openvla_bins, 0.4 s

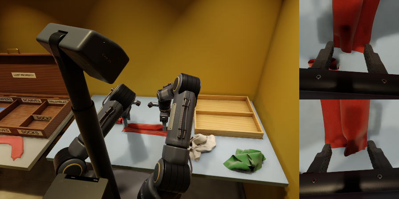R 96 159 1192, 6 83 56, 17 -56 81, 63. L -144 143 1243, 7 83 55, -17 56 -81, 53. Base. Camera 1634, -7 -83 -56

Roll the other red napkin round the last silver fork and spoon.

131 134 140 127 128 129 146 131 132 142 128 128 128 123 128 128 128
